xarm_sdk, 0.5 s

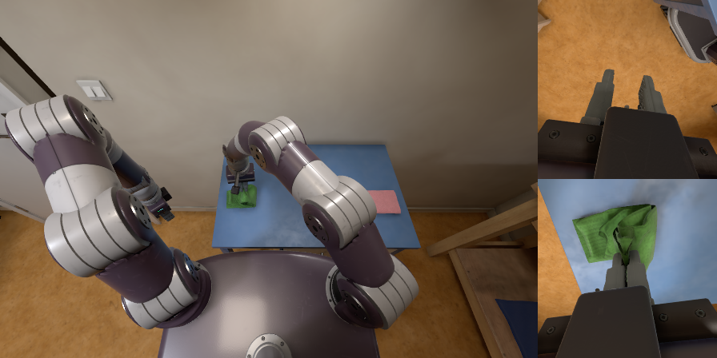R 440 99 892, 0 -1 -100, 11 -99 1, 7. L 324 357 916, 1 0 -100, -76 -64 -1, 33. Base. Head 0 58. Camera 11 3 1640, 53 0 -85, 0 -100 0
right.set_servo_cartesian([440.4, 98.7, 891.5, 179.4, 0.3, 6.5])
right.set_gripper_position(62)
left.set_servo_cartesian([323.7, 356.7, 916.2, -179.7, -0.2, -49.8])
left.set_gripper_position(296)
base.move(0.0, 0.0, 0.0)
head.move(0.0, 58.0)

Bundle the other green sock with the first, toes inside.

right.set_servo_cartesian([438.7, 149.6, 846.6, 179.8, 0.5, 6.5])
right.set_gripper_position(233)
left.set_servo_cartesian([323.7, 356.6, 916.1, -179.7, -0.3, -49.8])
